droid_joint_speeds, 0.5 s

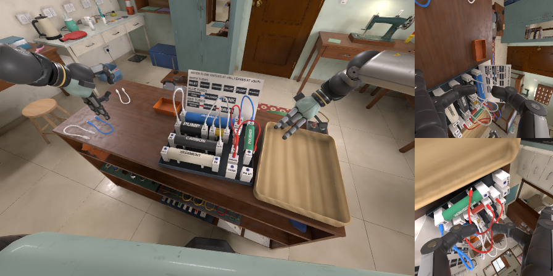R joints 111 46 -125 78 -54 56 -17, 583 -236 1032, -15 63 -76, -83 34 45, 24, tips 0 -22 129, 23 101 131, 0 20 130, -23 103 129. L joints 103 87 -81 119 -63 -4 -78, 576 393 1169, 71 -20 -67, 61 -29 73, 23, tips 0 21 129, 23 -102 129, 0 -20 131, -23 -103 129. Torso joints 754. Base. Head 6 50. Camera 131 8 1476, 63 6 -77, 10 -100 0

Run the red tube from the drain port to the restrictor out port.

[-0.35, -0.06, 0.06, -0.10, 0.21, -0.15, -0.01, 0.81, 0.000, 0.000, 0.000, 0.000, 0.000, 0.000, 0.000, 0.000, 0.000, 0.000, 0.000, 0.000, 0.00, 0.00, 0.00, 0.00, 0.00, 0.00, 0.00, 0.82, 0.000, 0.000, 0.000, 0.000, 0.000, 0.000, 0.000, 0.000, 0.000, 0.000, 0.000, 0.000, 0.000, 0.000, 0.000, 0.000, 0.00, 0.00]
